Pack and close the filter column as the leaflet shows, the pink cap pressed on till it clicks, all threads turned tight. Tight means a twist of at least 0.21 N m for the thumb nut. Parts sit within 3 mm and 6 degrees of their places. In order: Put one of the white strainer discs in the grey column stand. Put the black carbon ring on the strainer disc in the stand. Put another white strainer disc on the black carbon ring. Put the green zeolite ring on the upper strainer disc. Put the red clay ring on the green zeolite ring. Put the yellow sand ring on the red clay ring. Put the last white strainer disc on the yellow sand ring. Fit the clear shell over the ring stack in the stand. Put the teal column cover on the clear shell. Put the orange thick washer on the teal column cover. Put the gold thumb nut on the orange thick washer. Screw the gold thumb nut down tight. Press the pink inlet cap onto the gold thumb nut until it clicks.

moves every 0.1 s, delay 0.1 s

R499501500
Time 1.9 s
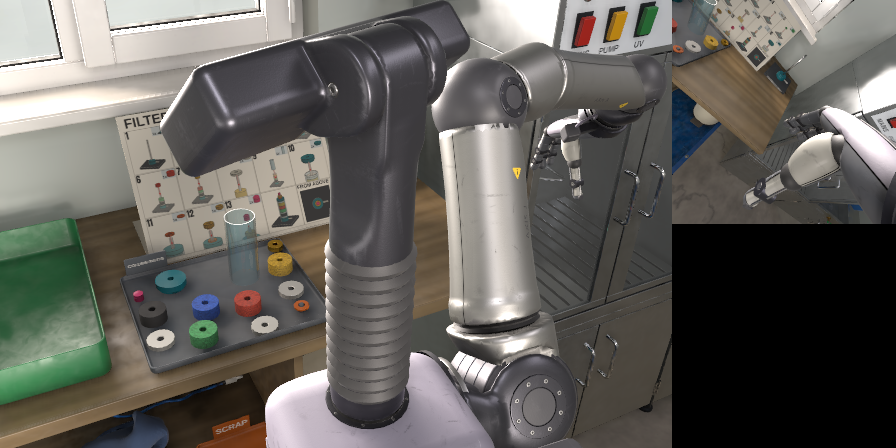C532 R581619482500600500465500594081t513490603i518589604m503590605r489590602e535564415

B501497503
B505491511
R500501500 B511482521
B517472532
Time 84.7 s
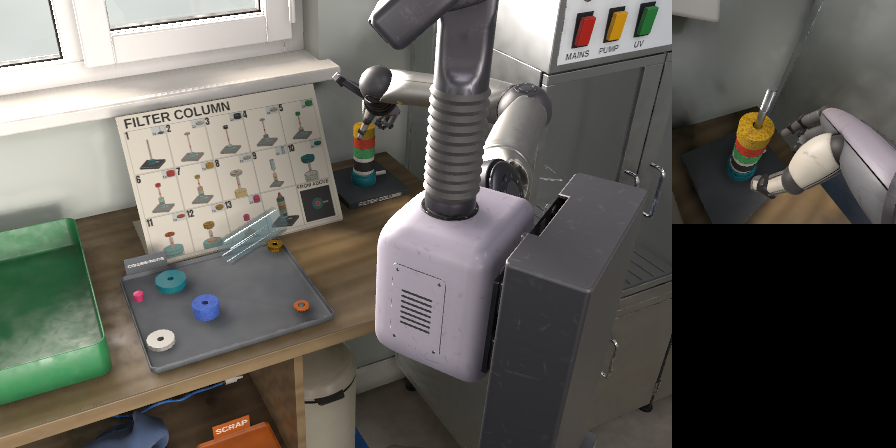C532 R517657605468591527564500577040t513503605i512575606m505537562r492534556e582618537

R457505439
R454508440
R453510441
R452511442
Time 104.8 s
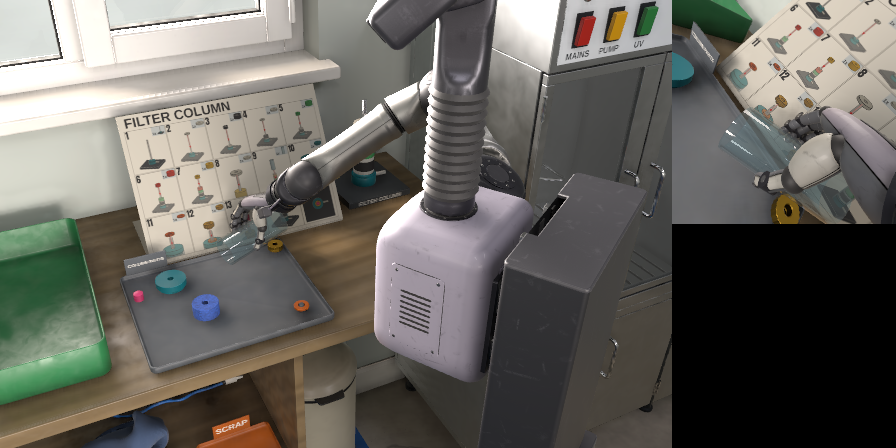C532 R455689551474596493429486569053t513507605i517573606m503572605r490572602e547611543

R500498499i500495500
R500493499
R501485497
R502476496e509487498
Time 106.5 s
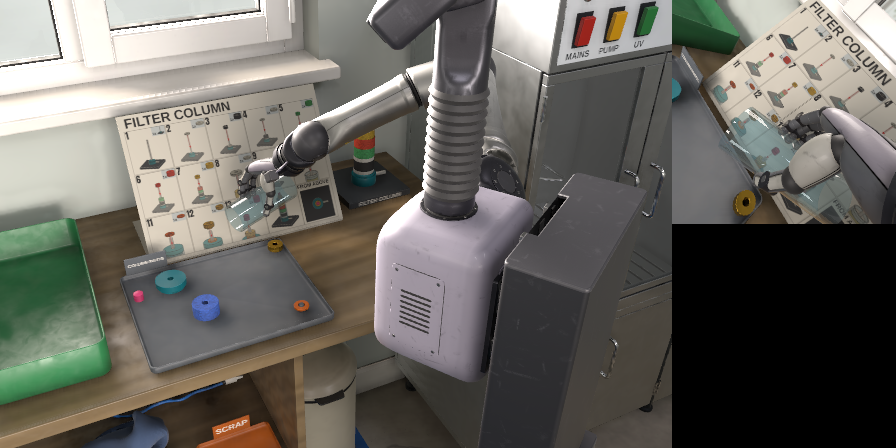C532 R462666554482598501428486568053t513507605i517572606m503572606r489571602e559598539

R525455530516500483500
R524458530517500482500
R523461530518500482500
R523464530518500482500
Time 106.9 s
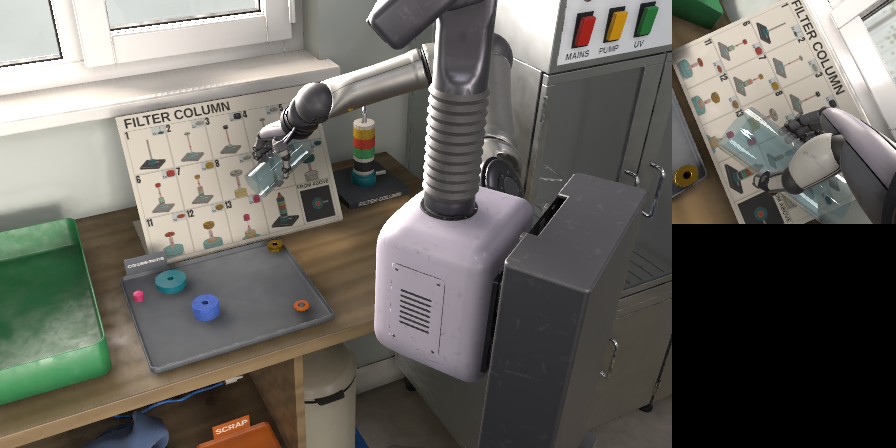C532 R472650566503598520425489565053t513507605i517572606m503572606r489571602e562591536

R522466531518501482500
R523468531518501482500
R523470531518501483500
R523472531518500483500
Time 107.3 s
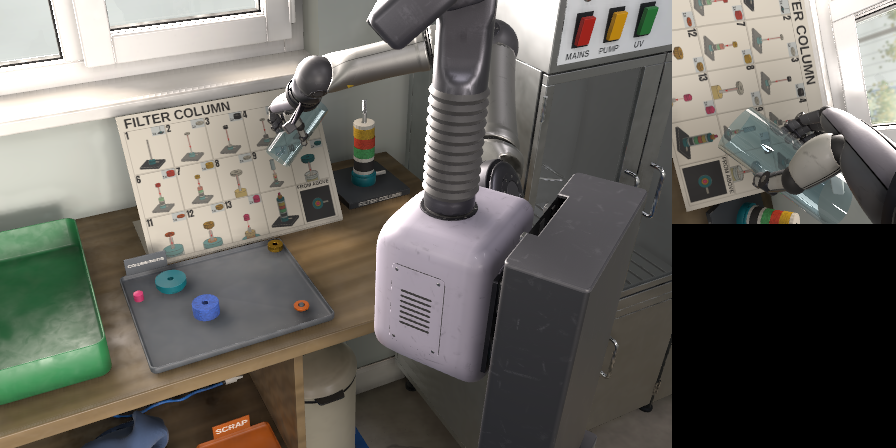C532 R480640575520591536424491564053t513507605i517572606m503572606r489571602e562586532

R524474532518500483500
R524476534518500482500
R525477536518500482500e501494496
R527480537517501482500
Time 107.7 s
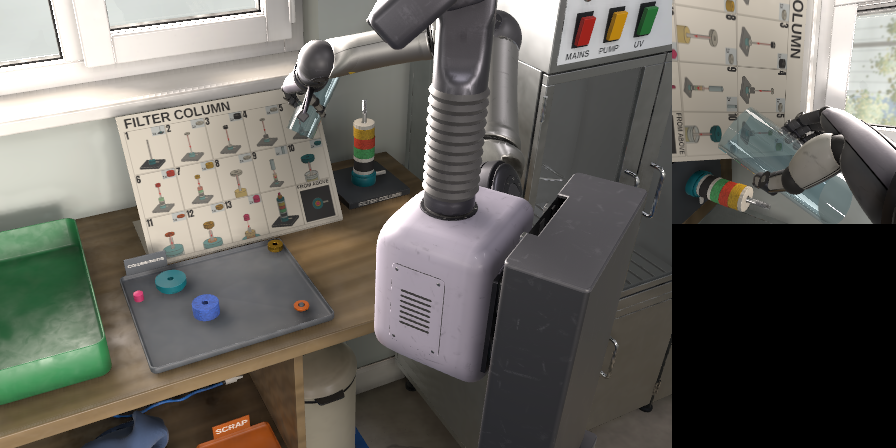C532 R488631586537577553422494562053t513507605i517572606m503572606r489571602e562582530

R529482540517501483500
R531485543518500483500
R533489546518500483500
R534494548517500484500
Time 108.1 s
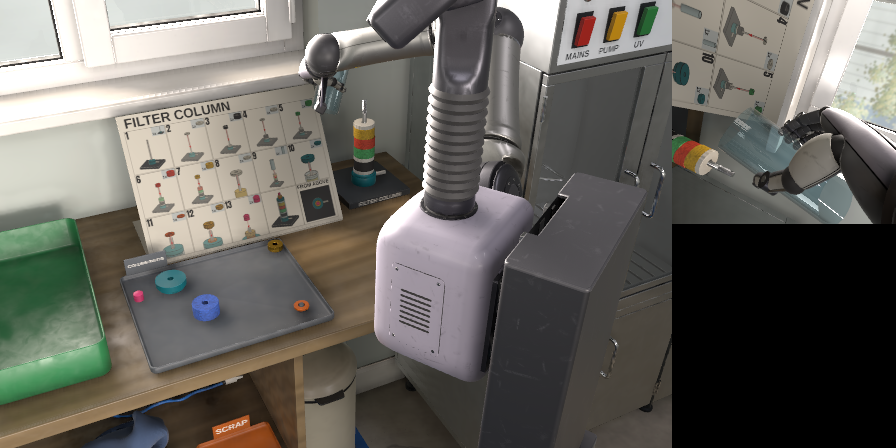C532 R499625600550557565422498562053t513507605i517572606m503572606r489571602e563582530

R534501547515500486500e505509505
R532507544512500488500t497516498e505513508
R526513535508500491500
R520518526505500495500
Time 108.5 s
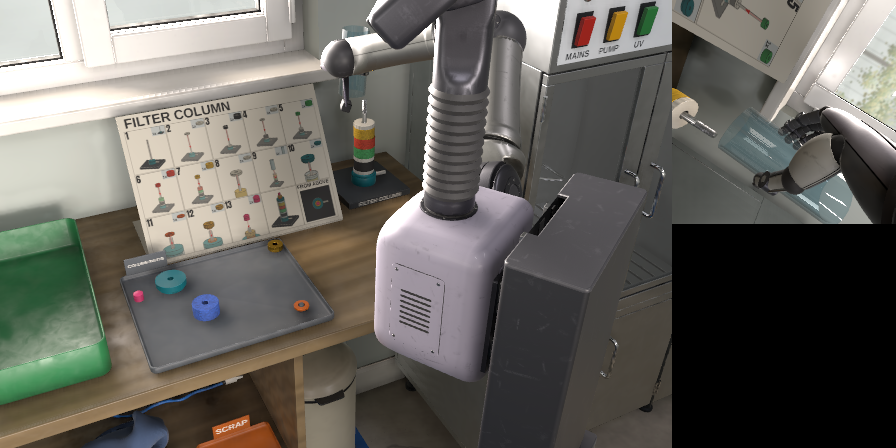C532 R510624615558537572422501562053t512507605i517572606m503572606r489571602e565585532

R511522514
R505526506
R501528501
R500530499t499516499
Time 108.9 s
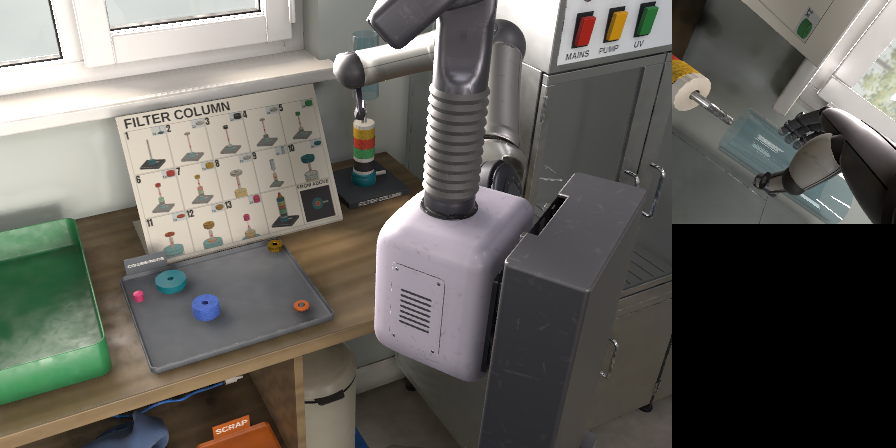C532 R515631620559533573422502562053t512507604i517572606m503572606r489572602e564589534

R500529499
R500527499e497511506
R500519499e498509505
Re500506503
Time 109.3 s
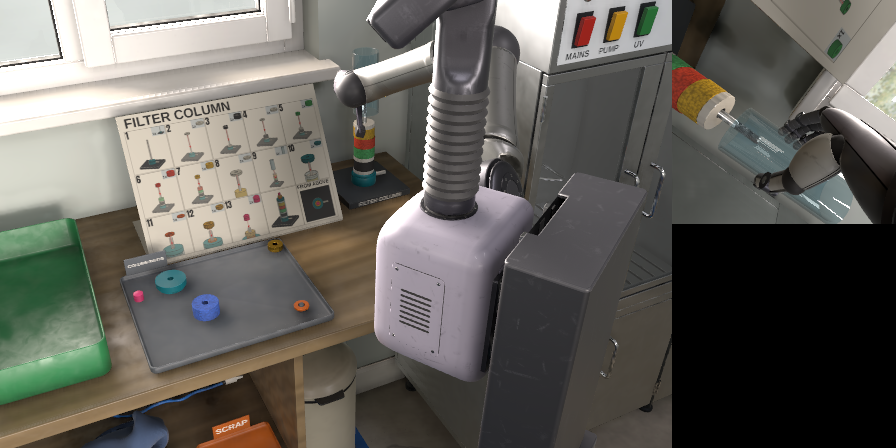C532 R515640620559533573422502562053t512507605i517572606m503572606r489572602e563592536

hold
hold
Rt500516498i499496500m501491498
hold
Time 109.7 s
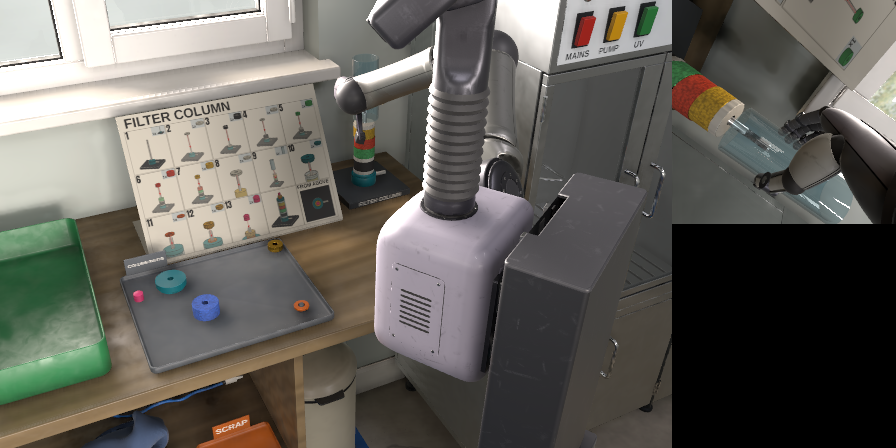C532 R515642620559533573422502562053t512507605i517572606m503571606r489572602e563593536

R499501498
R498502498500500501500
R498504498501500502500
R498506498
